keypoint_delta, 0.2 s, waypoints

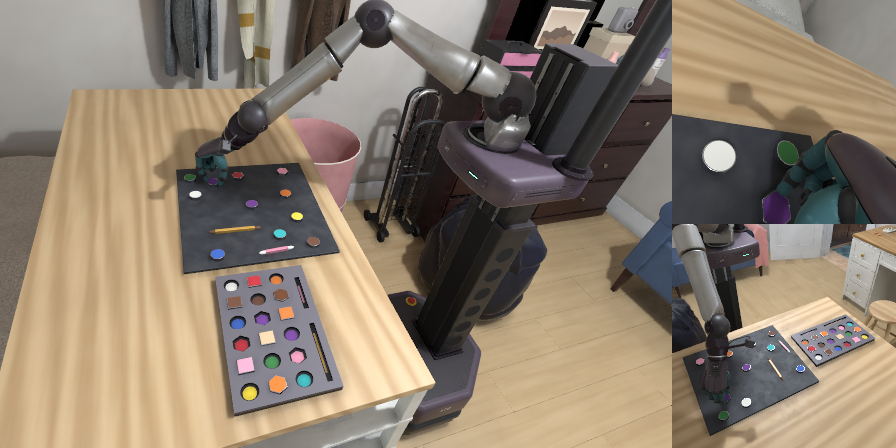R -249 667 927, 0 100 0, -97 0 25, 15, tips 15 24 125, 15 65 126, 7 43 73, -10 40 65, -21 39 58. Base. Camera 1591, 9 64 76, 99 -14 0

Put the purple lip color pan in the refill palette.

R500500500485500504515500496t500509498i501492499m500500498r500500498l501500497 B500500500
